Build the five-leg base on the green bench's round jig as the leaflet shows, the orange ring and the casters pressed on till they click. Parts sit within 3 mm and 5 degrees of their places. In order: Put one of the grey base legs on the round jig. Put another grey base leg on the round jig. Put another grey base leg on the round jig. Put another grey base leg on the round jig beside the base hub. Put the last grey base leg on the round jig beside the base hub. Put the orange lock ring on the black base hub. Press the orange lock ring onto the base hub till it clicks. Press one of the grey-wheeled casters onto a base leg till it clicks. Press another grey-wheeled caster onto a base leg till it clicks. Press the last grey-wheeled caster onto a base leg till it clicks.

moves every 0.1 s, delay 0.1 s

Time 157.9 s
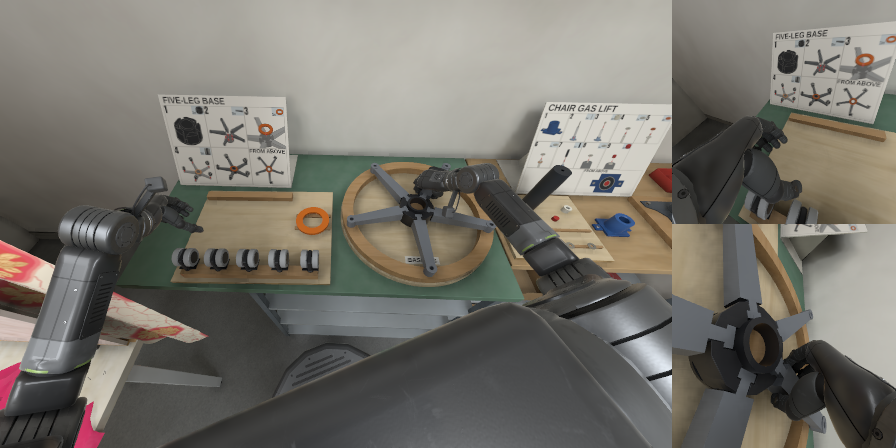C555 R580646385526590535419501558028t515526624i521568626m504568626r487567622l472561609e610598282 L412617336534589530565501424060t515491624i521415626m504416625r488415622l472413609e397608231 E480554

R499503499
hold
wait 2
R499499499t500532488i499481494m500490497r501494498l500501500
R499500499t500510498i500494499m500497499r500498499l500501500
R499501499t500499500i500501500m500501500r500501500
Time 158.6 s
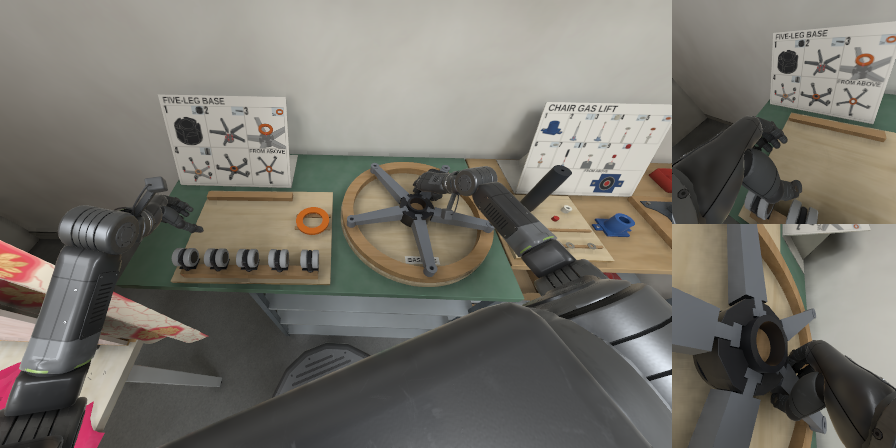C555 R580648385526590535419501558029t515525624i521569626m504568626r488567622l472561609e609599282 L412617336534589530565501424060t515491624i521415626m504416625r488415622l472413609e397608231 E480554

R500501499t500499500i500501500r500502500l500501500
Rt500499500i500502500m500502500r500502500l500502500
R500500499t500499500i500502500m500502500r500503500l500503500
R499498499t500494499i500506499m500506499r500505500l500507500
R499494500t500490499i500511499m500510499r500510500l500517500
R499482500i500509500r500509500l501517500
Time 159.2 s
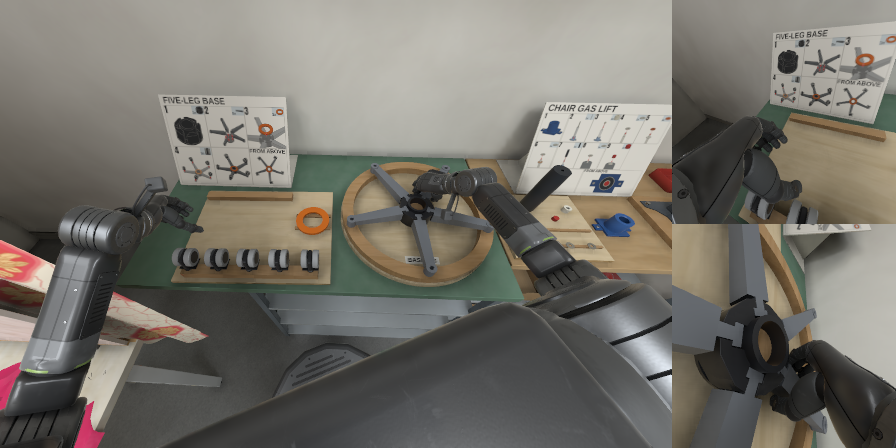C555 R580648385527590535419501558039t515520624i521574625m504573625r487572622l472567609e610599282 L412617336534589530565501424060t515491624i521415626m504416625r488415622l472413609e397608232 E480554

R500468500t500495500i500503500m500504500l501511500
R500457500500501500500t500499500l500505500
R500455500
R499469500500500500500
R499487499
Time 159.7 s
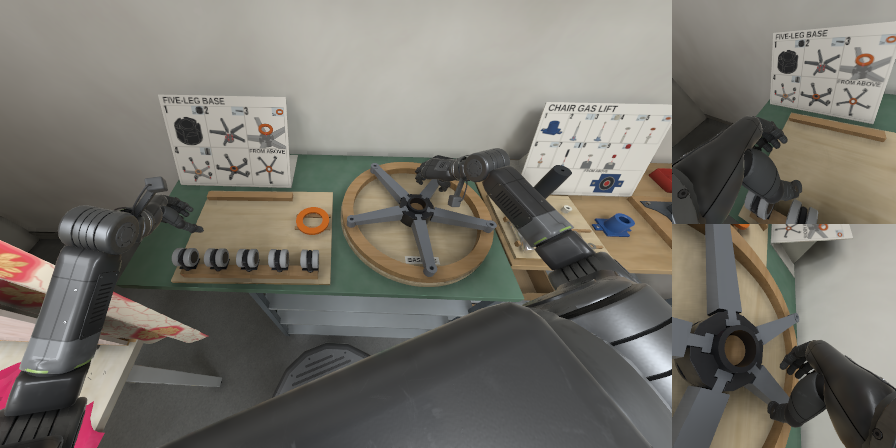C555 R580631385527590535419501559051t515514624i521580625m504579625r487580622l472582609e614592284 L412617336534589530565501424060t515491624i521415626m504416625r488415622l472413609e397608232 E480554

hold
hold
hold
Rt500498501i499504501m500495498r500499499
Rt500490502i498512502m500482489r500486494l501493500
Rt500481501i496520500m501470471r502466476l505472492
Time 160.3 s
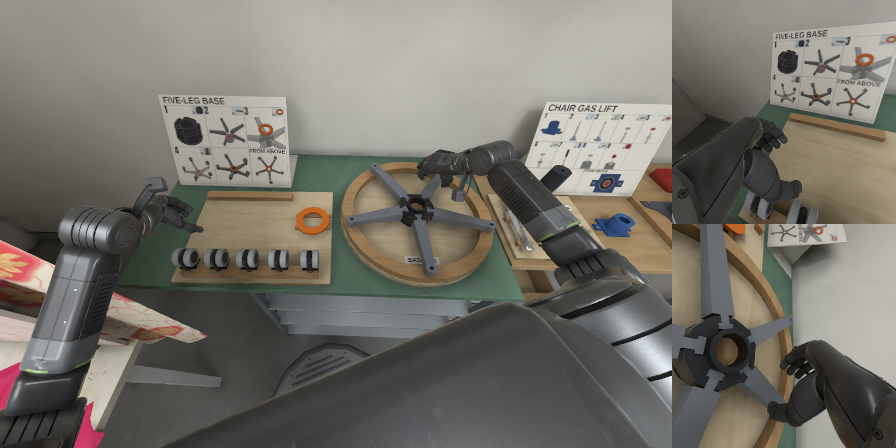C555 R580630385527590535419501559053t515511625i520585627m504572622r487576620l472581609e614592284 L412617336534589530565501424060t515491624i521415626m504416625r488415622l472413609e397608232 E480554

Rt500478498i495520497m502471458r502463458l507458472
Rt500484497i496514497m502484464r499478456l505466456
Rm501494479r500492472l502485461
Rm501499491r502499486l500499478
hold
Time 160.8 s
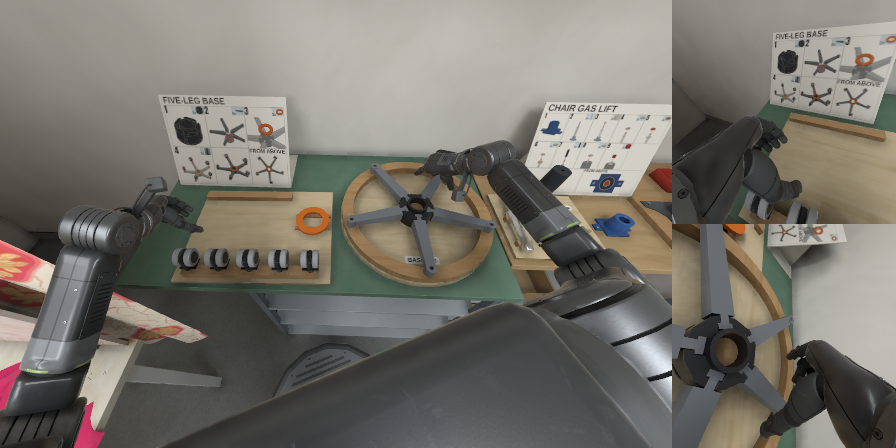C555 R580630385527590535419501559072t515488623i515606623m506544575r490540569l478539562e614592284 L412617336534589530565501424060t515491624i521415626m504416625r488415622l472413609e397608232 E480554

Rr501501497l501501497
Rr500500498
Rr500500499
Rr500500499
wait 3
R481499498498504501500t501509502i500491502
R462499496496509503500t501514502i500485502e481517510
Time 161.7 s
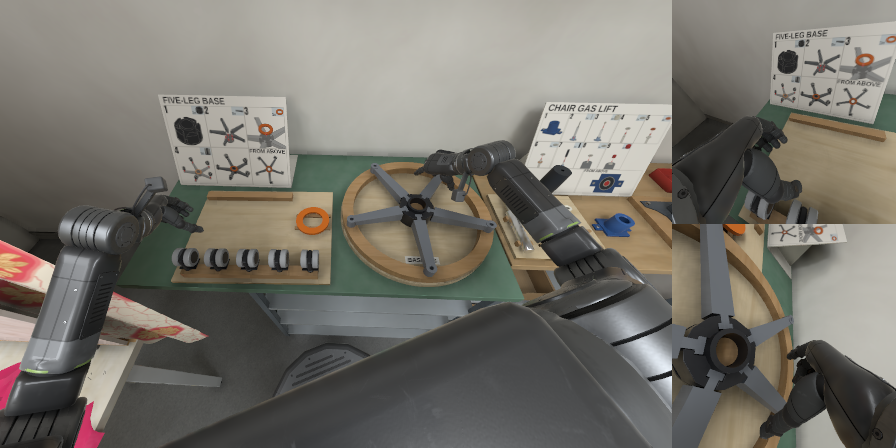C555 R578630385527590534420501560070t515489623i515604624m506544574r490540566l479539560e613592285 L412617336534589530565501424060t515491624i521415626m504416625r488415622l472413609e397608232 E480554

R448499494495513504500t500515500i500483497e471524513
R444498494495515505500t500512495i500488493
R441498494495517505500t499510489i500489485
R442499493495517506500t501511484i501489486
R443499493496517506500t501509487i501490490
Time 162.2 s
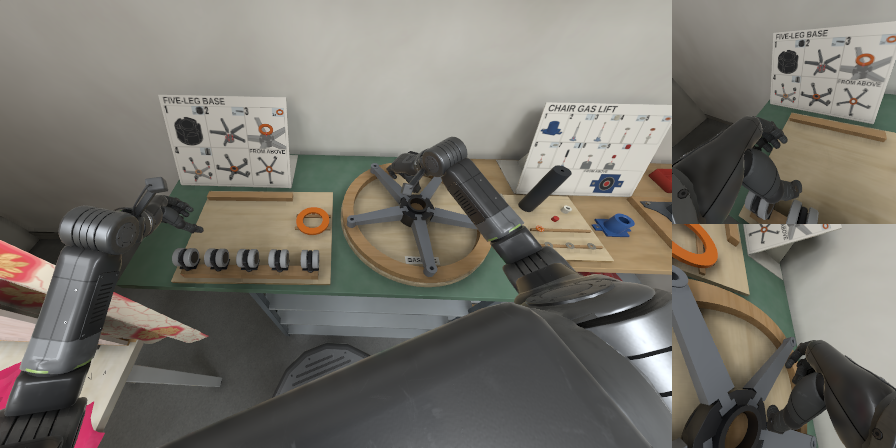C555 R547630381525595517441501581033t516513612i516577610m506544574r490540566l479539560e596604293 L412618336534589530565501424060t515491624i521415626m504416625r488415622l472413609e398608231 E480554

R443499493496517507500t501511492i501492496
R442499493496517507500i501495498m500500499r500500499l500500499
R442500492496517507500t499500499i500498500m499500500r499500500l500499500
R443501492497517507500t500502499i500499500r499500500
R444502493498517507500t500505498i501493498m500500499r500500499l500500499
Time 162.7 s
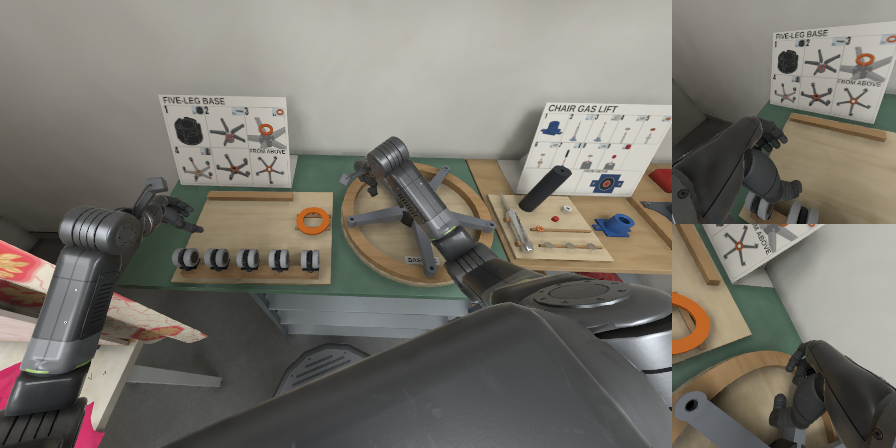C555 R518631377516599504468501595022t516520606i517571607m506544574r490540566l479539559e571612299 L412618336534589530565500424060t515491624i521415626m504416625r488415622l472413609e398608231 E480554

R444506492498517507500t502515496i503485494m501500497r500500497l500500498
R446510492499517508500t501501500i500501500m501500500r501500500l500500501
R448516492499517508500r500500501l500500501e464500501
R451519493500516507500i498509504e476494507
R460520494500513506500e485492510
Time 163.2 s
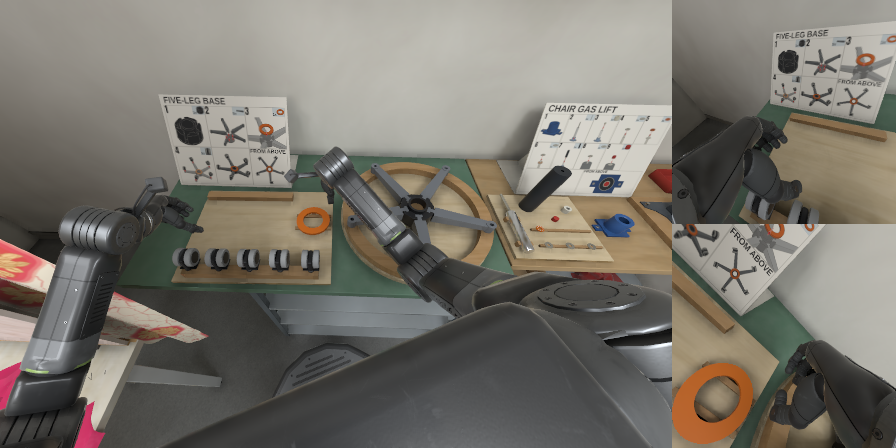C555 R493638374505600499494501600018t517524606i517570607m507544574r490540566l478539559e550613300 L412618336534589530565500424060t515491624i521415626m504416625r488415622l472413609e398608232 E480554

R470518495500509505500e491493509
R485511497e496495506
Re499498502
R501499499
hold
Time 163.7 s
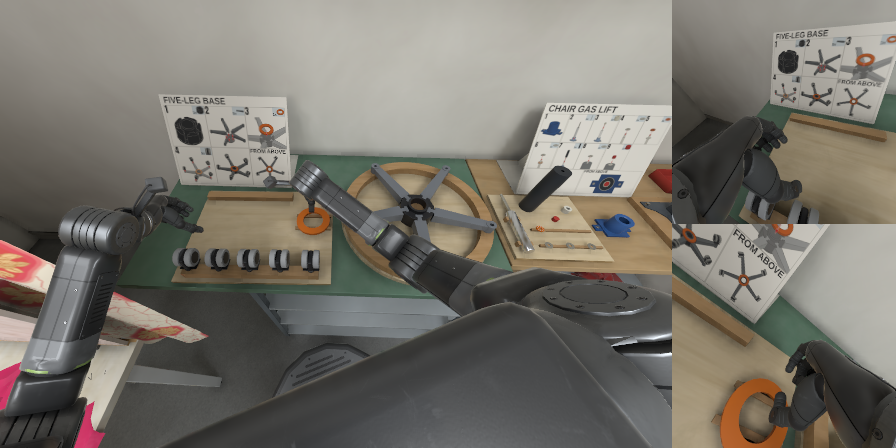C555 R484643372500600499502501600020t517523606i517571608m507544574r490540566l478539559e547611303 L412618336534589530565500424060t515491624i521415626m504416625r488415622l472413609e398608231 E480554

hold
hold
hold
R502500500
hold
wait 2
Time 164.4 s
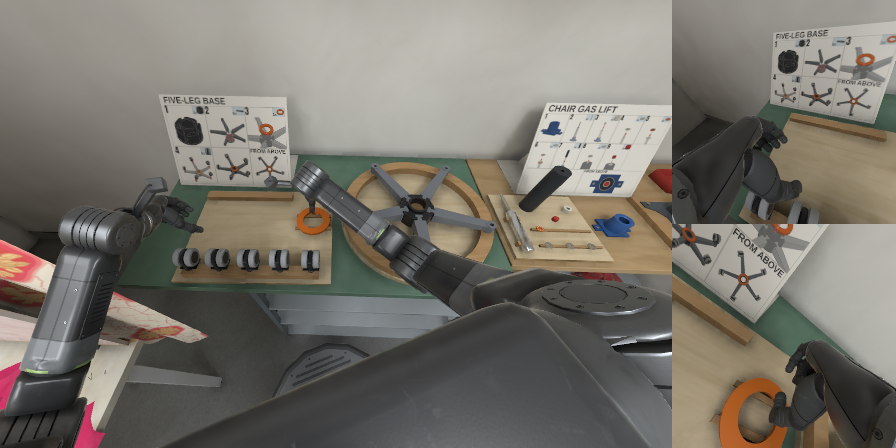C555 R485643373500600499502501600020t517523606i517571608m507544574r490540566l478539559e547611302 L412618336534589530565500424060t515491624i521415626m504416625r488415622l472413609e398608231 E480554

R502515499501501500500
R502529499
R502532498
R501523499
R501513499
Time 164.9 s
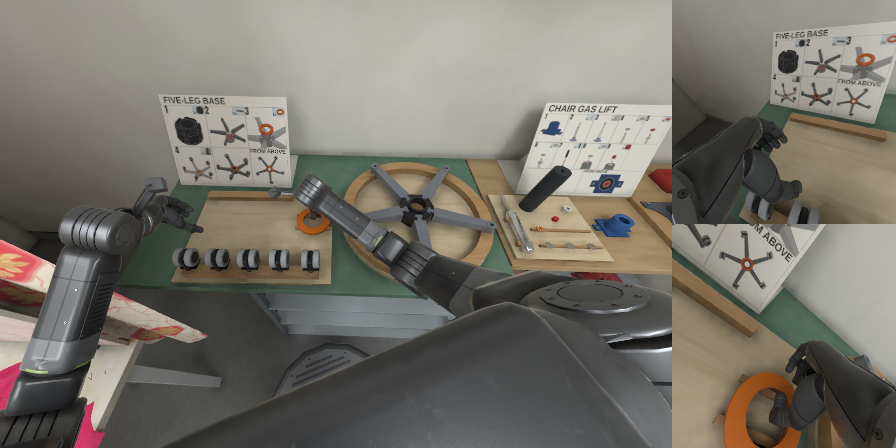C555 R485655372500600499503501600020t517523606i517571608m507544574r490540566l478539559e547613299 L412618336534589530565500424060t515491624i521415626m504416625r488415622l472413609e398608231 E480554

hold
hold
Rt500502501i501497500
Rt501508501i501495500
Rt500510500i500495500
Ri500495500
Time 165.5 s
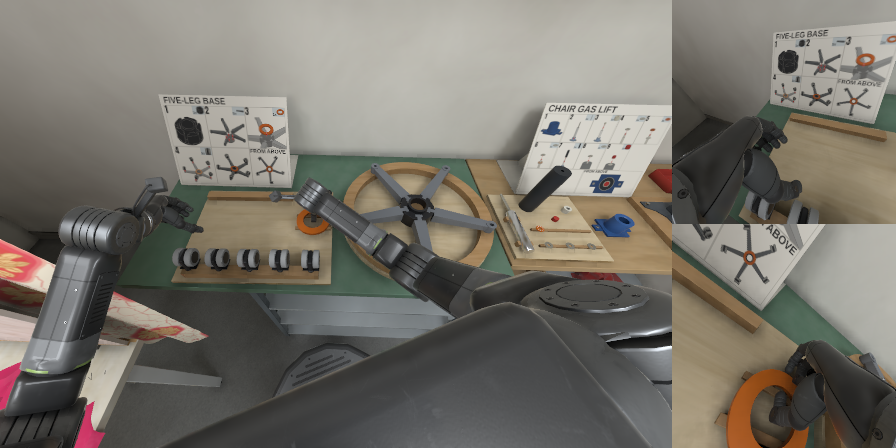C555 R485655372500600500503500600012t518529607i517567608m507544574r490540566l478539559e547614299 L412618336534589530565500424060t515491624i521415626m504416625r488415622l472413609e398608232 E480554

Rt500500499i501495500
Rt499494500i500499500
Rt500498499i501496498m500500499r500500499l501500499
Rt500504498i501494496m500500497r500500497l501500497
Rt501510496i502489495
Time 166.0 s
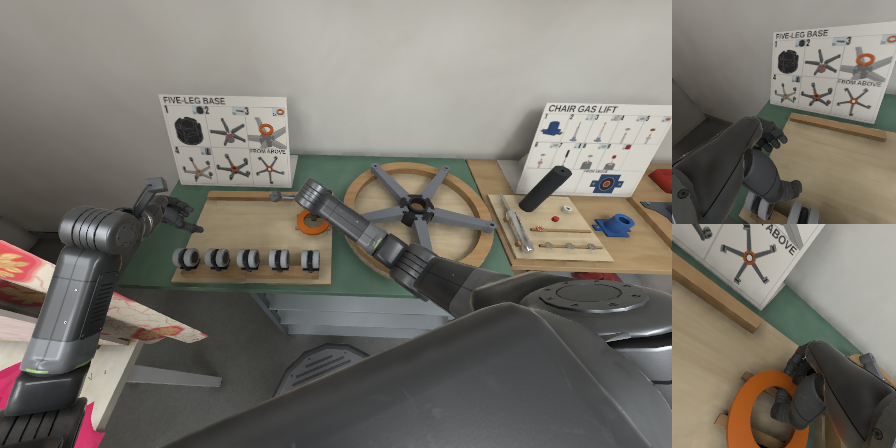C555 R485656372500600500503500600011t517528606i518563607m507544573r490540565l479539559e547614299 L412618336534589530565500424060t515491624i521415626m504416625r488415622l472413609e398608231 E480554

Rt501509497i501491497m500500497r500500497
Rt501509497i501491497m500500497r500500497l501500498
Ri502491496m500500497l501501498
Rt501509496m500500497r500500497l501501498
Ri502490495m500500497r500501497l500500498
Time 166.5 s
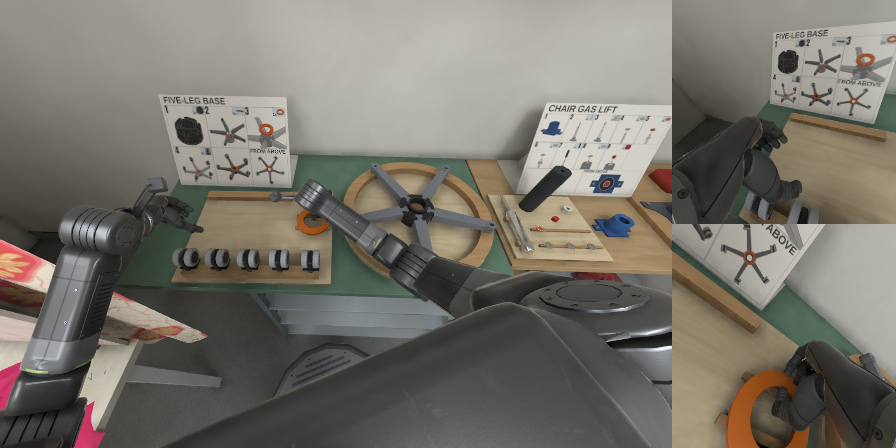C555 R485656372500600500503500600007t517531606i518561608m507544568r490540561l479540555e547614299 L412618336534589530565500424060t515491624i521415626m504416625r488415622l472413609e398608231 E480554

R501489500
R501472500m500500497r500501498l500500498
R503455501500499501500e505492512
R509448501501496500500e511490515
R522453505502493500500t501507496i502491495m500501498r499501499l500501499
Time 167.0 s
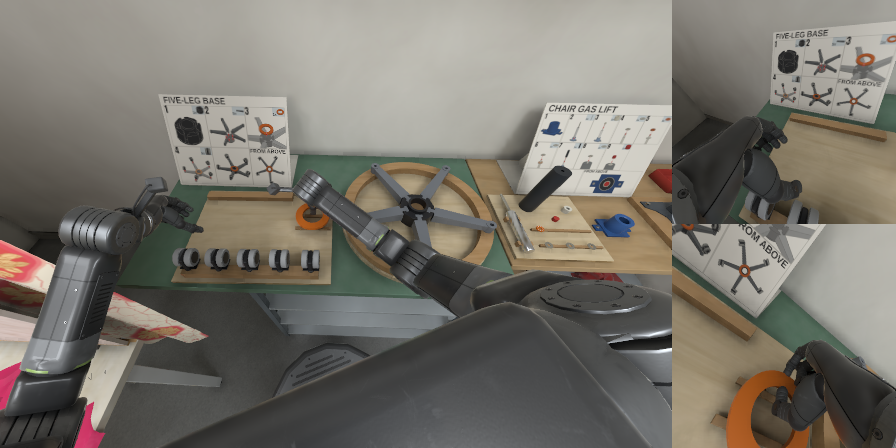C555 R486643373500600500502500600007t517531606i518562608m507544564r490541558l479540552e550611303 L412618336534589530565500424060t515491624i521415626m504416625r488415622l472413609e398608231 E480554

R538465511502489500500
R552481515503486500500i501491496r500501499
R558492516503485501500r500501499l500501499
R558497513503486501500
R558498510503486501500r500501499
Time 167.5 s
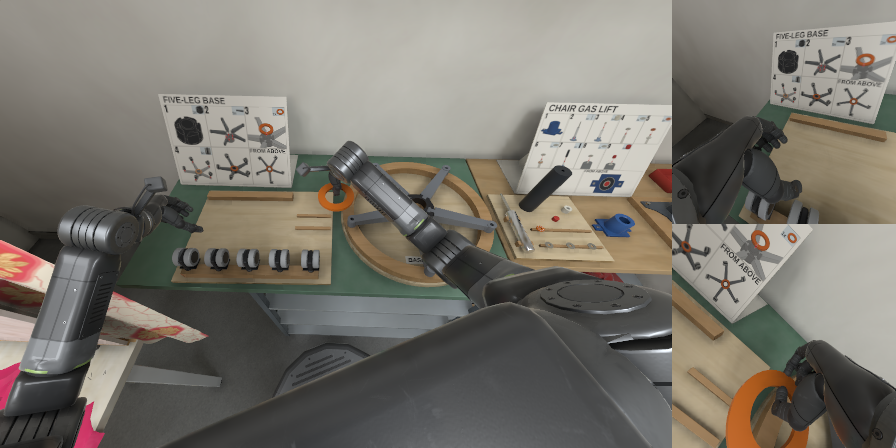C555 R508631379499600505481495598008t518531606i518562608m507545563r490542556l478541551e573608303 L412617335534589530565500424060t515491624i521415626m504416625r488415622l472413609e398608231 E480554

R558499506503486501500
R560499503503485502500e559481482
R559499498503485502500e558477479
R560499494504486502500
R559501491503486502500t500506497
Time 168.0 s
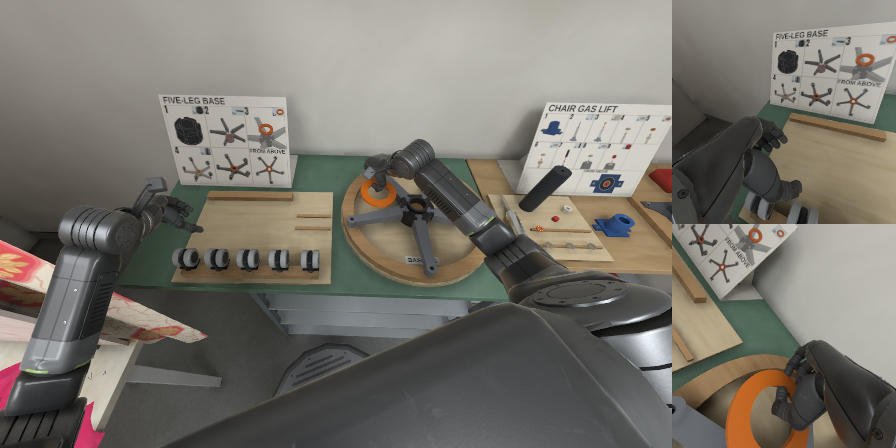C555 R540631381494599511454488588008t518531606i518562608m507545563r490543556l478542551e601599294 L412618336534589530565500424060t515491624i521415626m504416625r488415622l472413609e397608231 E480554

R559502490503486502500
R549506491502488502500
R535513493502491502500
R519514496501495501500
R508508498i502492496
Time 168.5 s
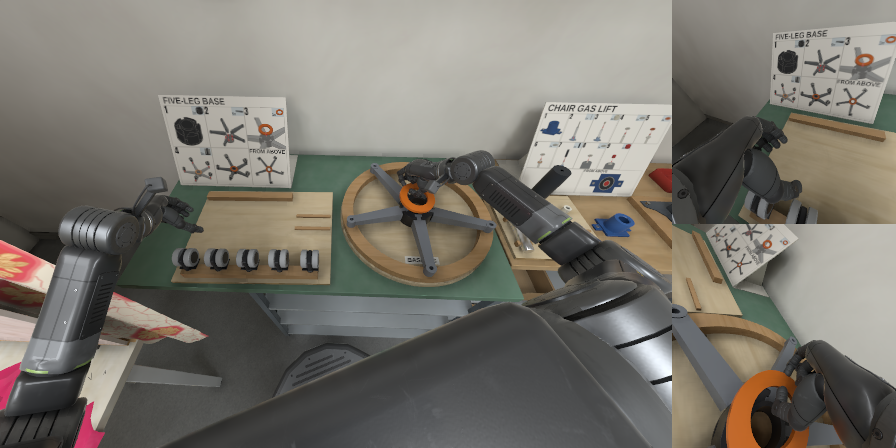C555 R562636378489598513440483578008t517531606i518562608m507545563r490543556l478542551e616588284 L411617336534589530565501424060t515491624i521415626m504416625r488415622l472413609e397608232 E480554

hold
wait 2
R499499499
hold
R498499499
R497499499
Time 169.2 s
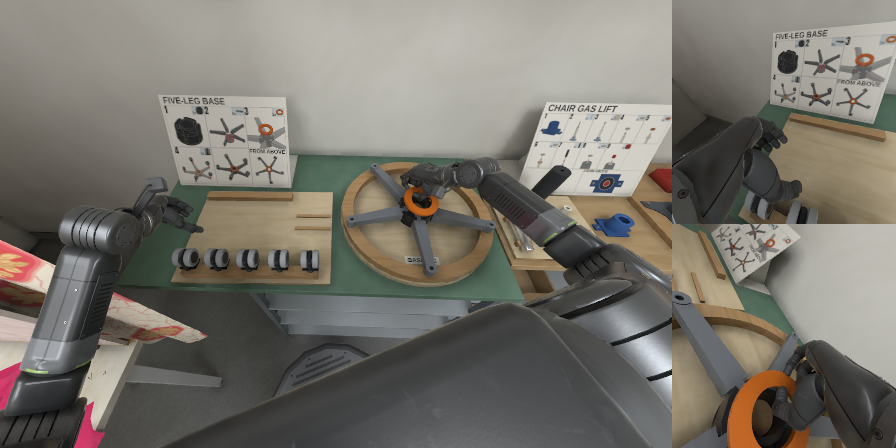C555 R562637378489599513439483578008t517531606i519562608m507545563r490543556l478542551e616588284 L412617336534589530565501424060t515491624i521415626m504416625r488415622l472413609e397608231 E480554

R497499498
R498499499
hold
hold
R499502499499500498500
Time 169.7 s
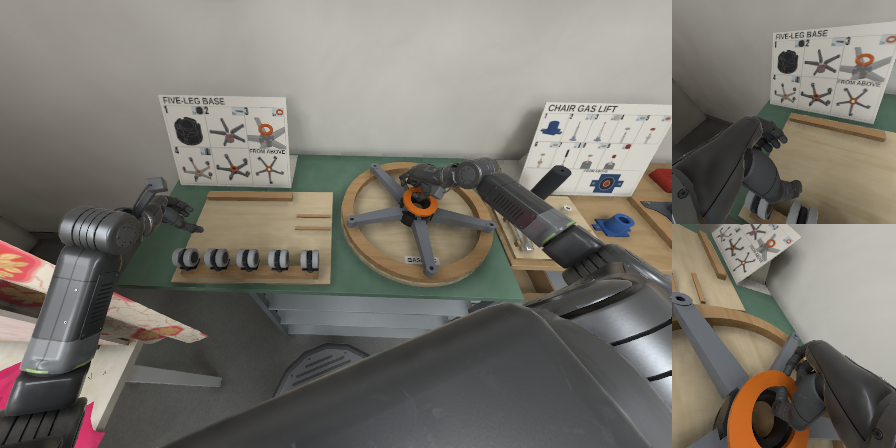C555 R562637378489599513439483578008t517531606i519562608m507545563r490543556l478542551e616589284 L412617336534589530565501424060t515491624i521415626m504416625r488415622l472413609e397608231 E480554

R499504500499500496500
R499505500
R498504500
R499504499
R499503499
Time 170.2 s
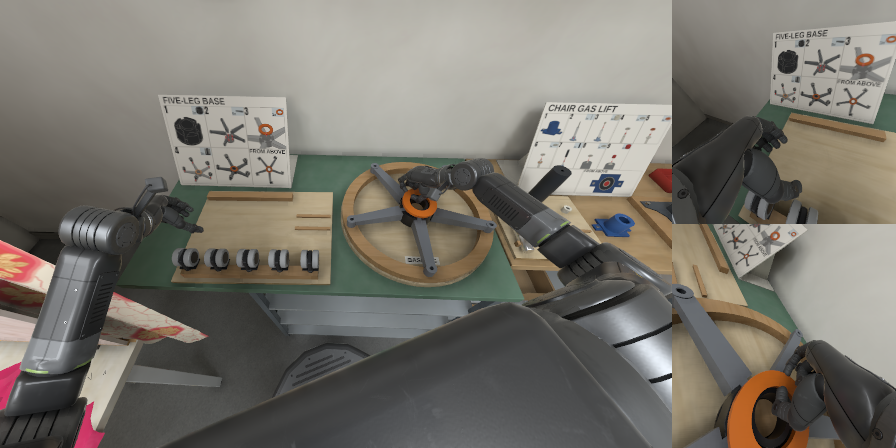C555 R561640378493599512439486578008t517531606i519562608m507545563r490543556l478542551e615590285 L412617336534589530565501424060t515491624i521415626m504416625r488415622l472413609e397608231 E480554

R499502500499500499500
R498502501498500499500
R498500502498500498500
R498500501498500498500t500504498i500493497
R498501500497500498500t500501499i500498499
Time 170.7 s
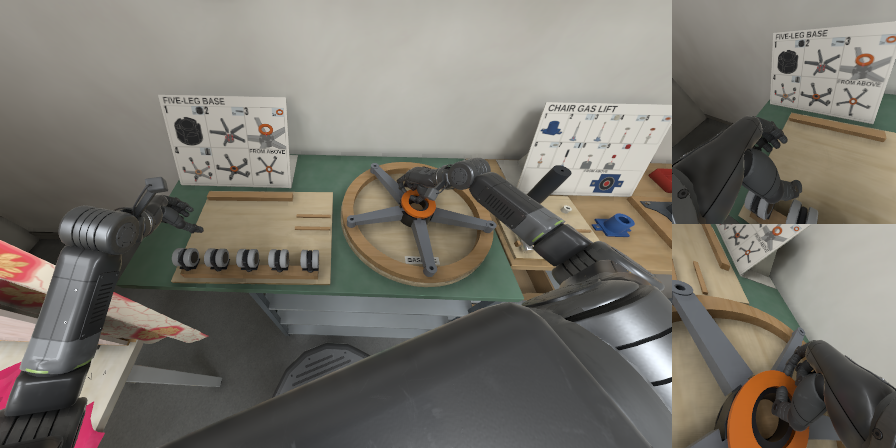C555 R561641378495599510438489578008t517531606i518562608m507545563r490543556l478542551e614590287 L412617336534589530565501424060t515491624i521415626m504416625r488415622l472413609e397608231 E480554

R499502500497500498500t500499500i500501500
R499501500498500498500
R499500500t500497500i500502500
R499499500t500497501i500502500
R499497499t500493502i500507500m500500502r500499502l500499501
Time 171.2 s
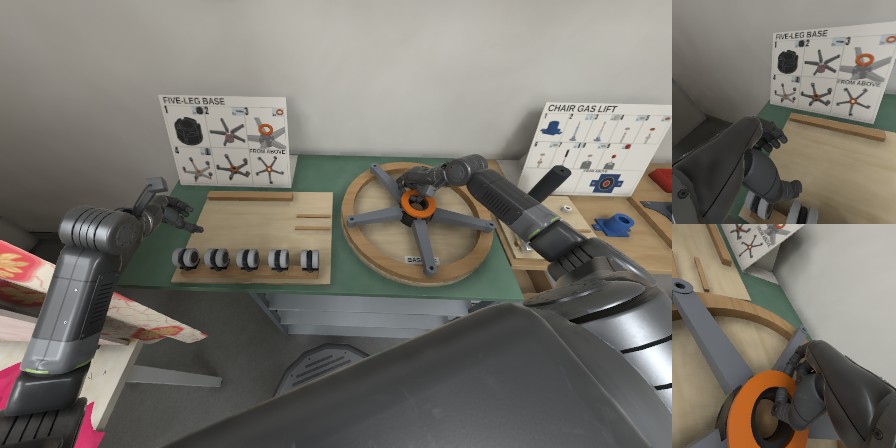C555 R561641379497600507438493578011t517529606i518564608m507545563r490543556l478542551e613590288 L412617336534589530565501424060t515491624i521415626m504416625r488415622l472413609e397608232 E480554

R500491497499500500500t499488501i499511500m500499506r500497503
R503484494498500501500t497485501i498512500m500498507r500498506l501498505
R509479488495500503500t498492499m500499507r500499504l501499504
R514479481491500504500t500498499m499500506r500500503l501498504
R514483479492500504500r500500502l500500504
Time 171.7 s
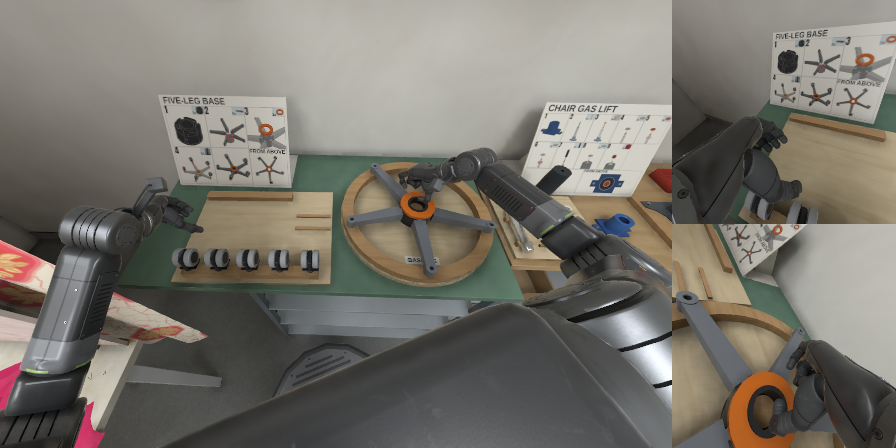C555 R564634374494600500439496579031t515515607i516577608m507543572r490540562l479539556e618585287 L412617336534589530565501424060t515491624i521415626m504416625r488415622l472413609e397608231 E480554

R511488482494499503500r500500502l500500504
R506493490m500500501r500500502
Rr500500502
R499499499r500500502
Rr500500502
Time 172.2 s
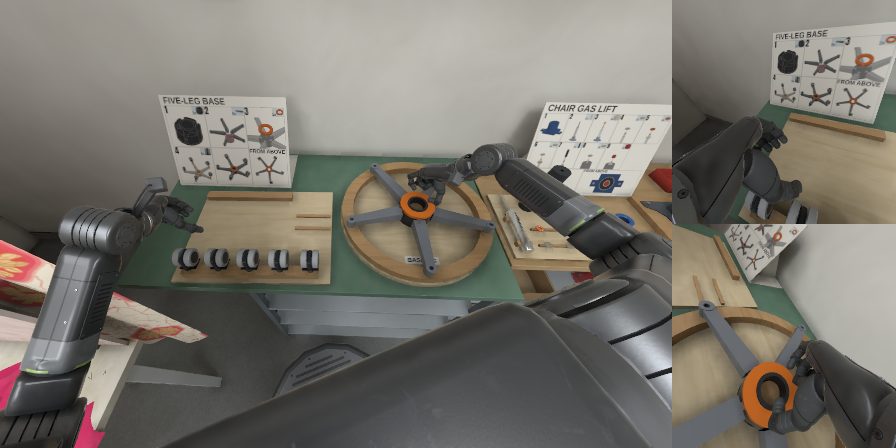C555 R567631369491599494438499578030t516516607i516578608m506543574r490540565l478539559e621580284 L412617336534589530565501424060t515491624i521415626m504416625r488415622l472413609e397608231 E480554

hold
Rt500500501i500501502m500500501
Rt501496508i500507510m500501512r500499505l501499501
Rt502487515i501517516m499512533r499501525l502497513
Rt498477515i503522513m498541547r496528551l499509538
Rt499477508i505516506m498555538r497556550l493541547
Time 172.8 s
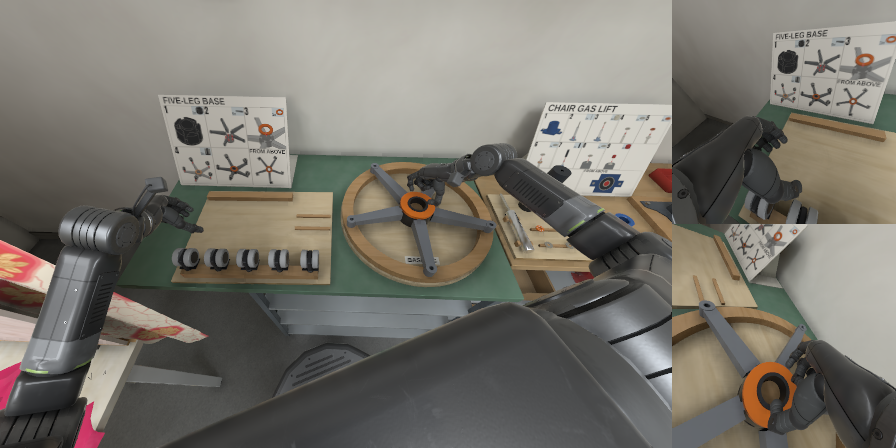C555 R567631369491599494438499578047t518508618i516591622m505548597r490538582l480536567e621580284 L412617336534589530565501424060t515491624i521415626m504416625r488415622l472413609e397608231 E480554

Rm499545518r498559529l491565529
Rt500494500i502505500m500525502r500541506l494554506
Rt499497499m500513499r501519498l499526495
Rr500509498l501509495
Rt500499500r500504499l500505497
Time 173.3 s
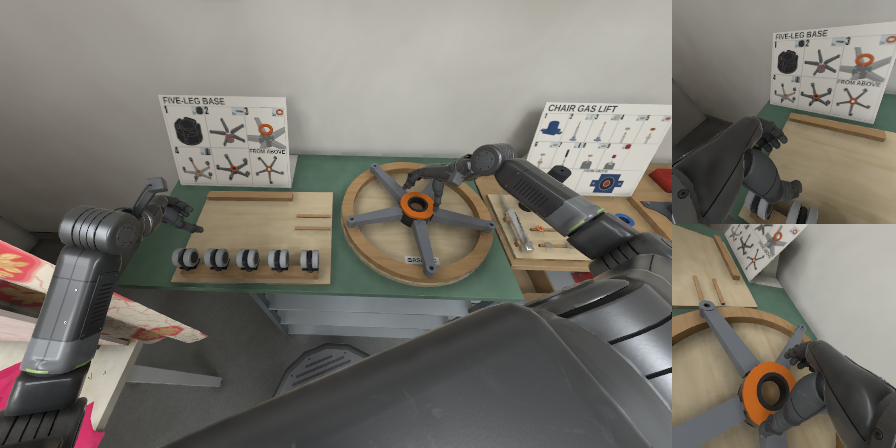C555 R567631369491599494438499578096t515488623i521606624m504604625r488604622l472601604e621580284 L412617336534589530565501424060t515491624i521415626m504416625r488415622l472413609e397608231 E480554

hold
hold
hold
R499501499t500505501i500491501m500495500r500495500l500495503
R500503500t500510501i500485501m500489500r500489500l500490505
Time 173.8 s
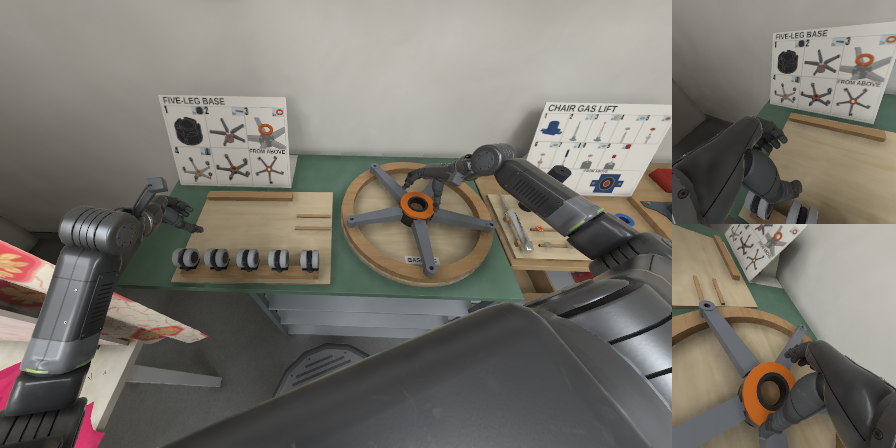C555 R567632369491599494438499578096t516489623i521604625m504606625r487606622l472601604e621580284 L412617336534589530565501424060t515491624i521415626m504416625r488415622l472413609e397608231 E480554

R500504500t499511501i500487501m500488500r500488500l500495502
R499504500t499506500i500495500m500489500r500490500l500496502
R499505499t500505500i500498500m500495500
R499505499t500505500i500497500m500499500
R499505499500501499500t500514501i500493500m500498500
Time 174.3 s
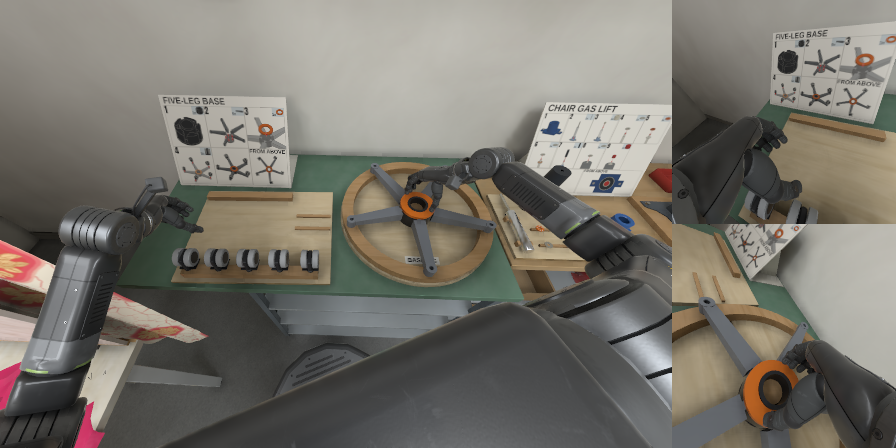C555 R567635369491599494438499578074t515502624i521590625m504592625r487592622l472593608e620582284 L412617336534589530565501424060t515491624i521415626m504416625r488415622l472413609e397608231 E480554

R499504500t500502500i500501500m500499500
R499504500500500500500i500502500
R499504500i500504500
R499504499
R500504499
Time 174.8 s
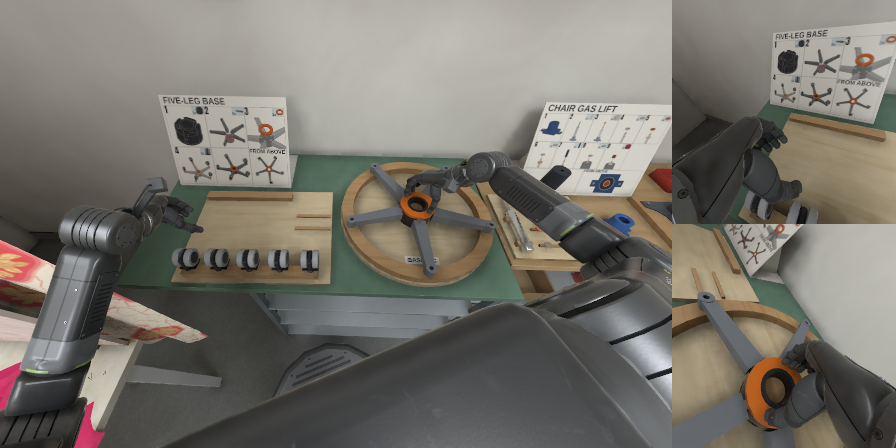C555 R567637369491599494438499579073t515503624i521591625m504590625r487592622l472593608e620583284 L412617336534589530565501424060t515491624i521415626m504416625r488415622l472413609e397608232 E480554

R500507498499500499500
R501510498497500499500
R502514497m500501501
R502516497496500499500
R502517497m499501502
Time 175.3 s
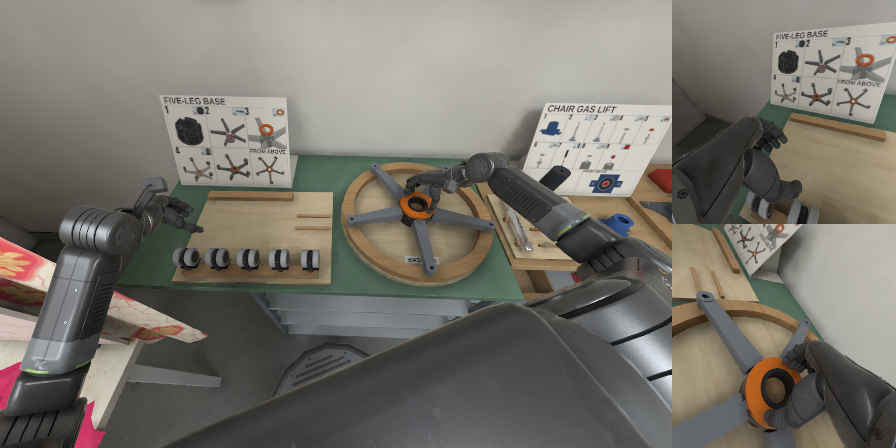C554 R568638370491599494438499579073t515503624i521591625m505590624r487592622l472593608e619584285 L412617336534589530565501424060t515491624i521415626m504416625r488415622l472413609e398608232 E480554

R502517496
Rm499502503
R503517496m499502503
Rt499500501
Rm498503504
hold
R502513496497500499500t499500500
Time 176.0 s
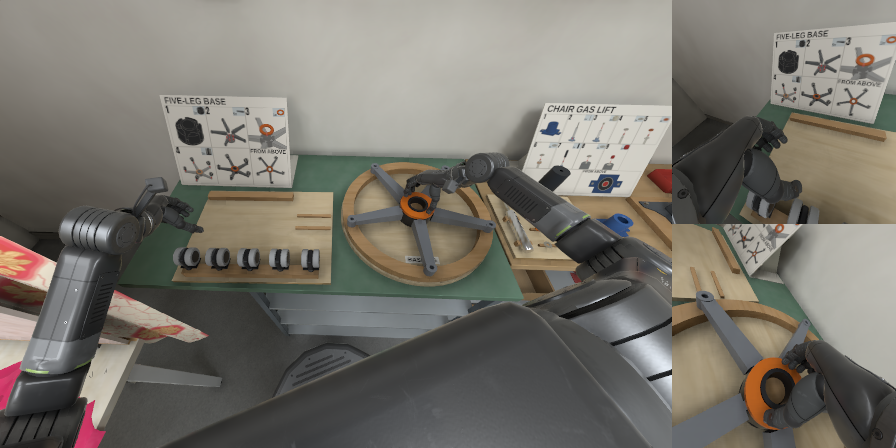C554 R568638371491599495438499579073t516503625i521591625m505590625r487592622l472593608e619584286 L412617336534589530565501424060t515491624i521415626m504416625r488415622l472413609e398608233 E480554

R501504497498500499500t499499500i500499500m499502502
R500491498499500499500t500503500i500497500m500500501
R498474499t500509500i500494500m500497499
R486465496500497499500t501515500i500492501m500495499
R467470489502491496500t500497499i500503500m500501499
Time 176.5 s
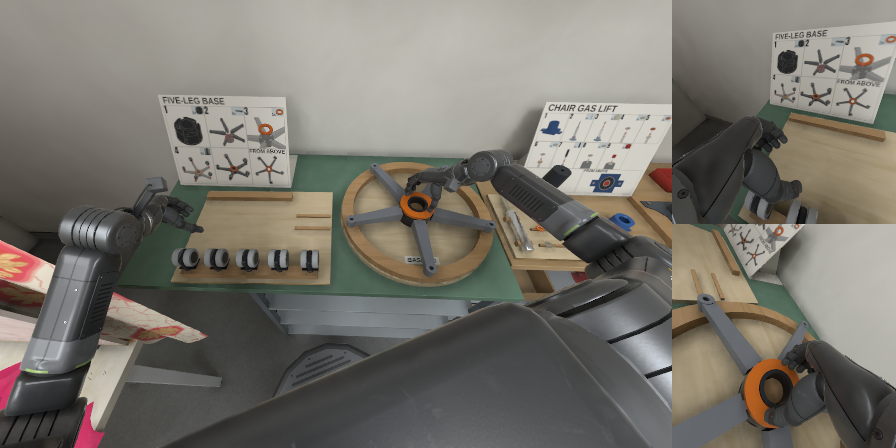C555 R566631369492600495438499579065t515508625i521587625m504589626r487592622l472593608e621579284 L411617336534589530565501424060t515491624i521415626m504416625r488415622l472413609e397608231 E480554

R452482484504487494500
R446491483506485494500
R446497482506485495500t500496500
R446499481506485495500
R446500479507486495500
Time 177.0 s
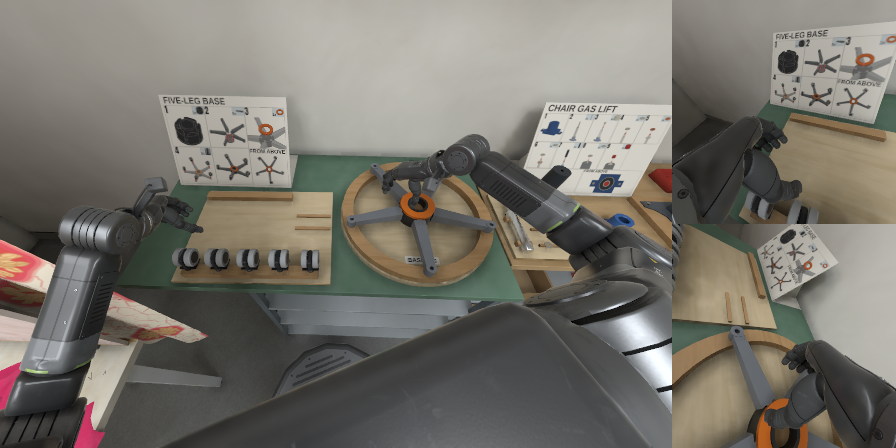C555 R540625360502600504420500560073t515503624i521591625m504590625r487592622l472593608e614586291 L412617336534589530565501424060t515491624i521415626m504416625r488415622l472413609e397608231 E480554

R447500477507485495500
R448500474507485496500
R450500471507485496500
R453501468508485497500
R456501465508485497500
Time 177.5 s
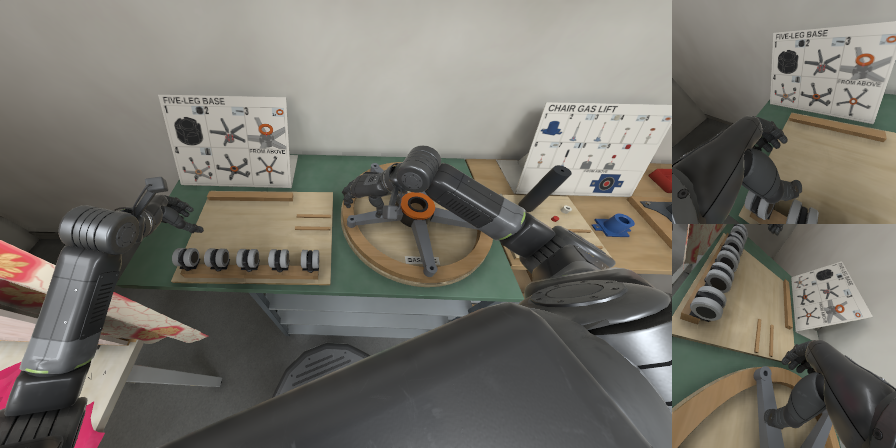C555 R515626347507598518407500537073t515503625i521591625m504591625r487592622l472593608e602596297 L412617336534589530565501424060t515491624i521415626m504416625r488415622l472413609e398608231 E480554

R458501461508485498500
R459501460508486498500
R460502459508485498500t500504500i500495500m500495500r500495500l500496501
R461503459508485499500
R465503463507487499500t500504500i500495500m500495500r500495500l500496501
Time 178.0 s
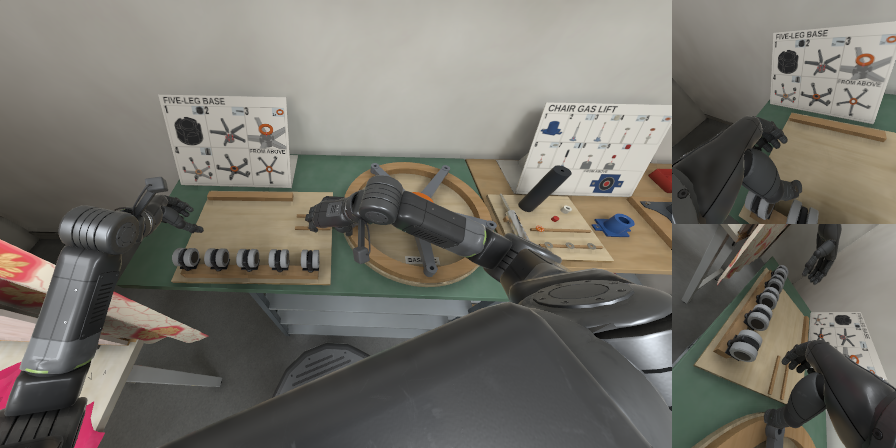C555 R496627330505594533401500514069t515504625i521588625m504588625r487589622l472590609e588605299 L412617336534589530565501424060t515491624i521415626m504416625r488415622l472413609e398608232 E480554

R472503470505491500500t500501500i500499500m500500501r500497500l500498500
R481501481503494500500t500509500i500495500m500498500l500498500
R492501491t500501500i500499500m500499500
Rt500505500i500497500m500497500
Rt500498500i500501500m500499500
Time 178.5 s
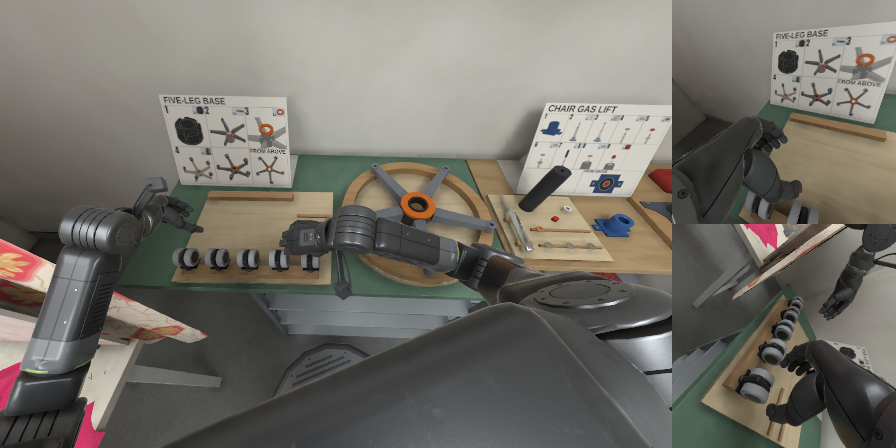C555 R485628320501592539400500502059t515510625i521583625m504584625r488585622l472587609e581609298 L412617336534589530565500424060t515491624i521415626m504416625r488415622l472413609e398608232 E480554

R501499500
R501502499m500501500
R501515499
R501529499
R501534500
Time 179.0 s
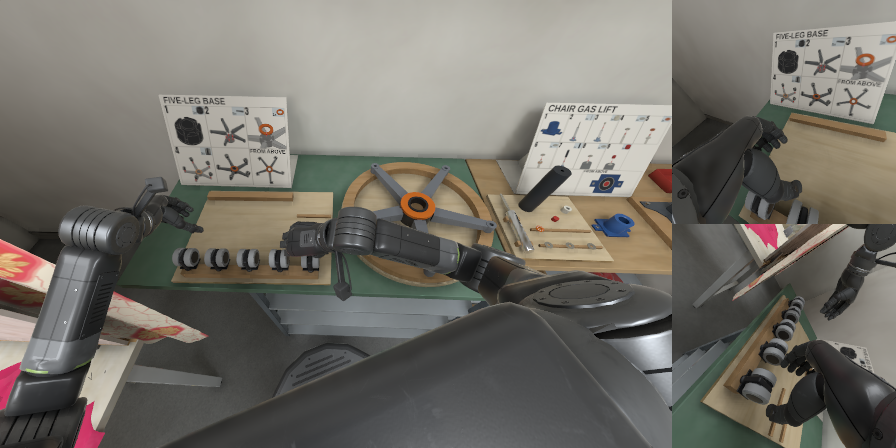C555 R486634319501592539400500502060t515509625i521584625m504584625r488585622l472587609e583610296 L412618336534589530565500424060t515491624i521415626m504416625r488415622l472413609e398608232 E480554

R501530500500499501500
R501518500
hold
hold
Rt500502500i500497500m500497500r500497500l500497500
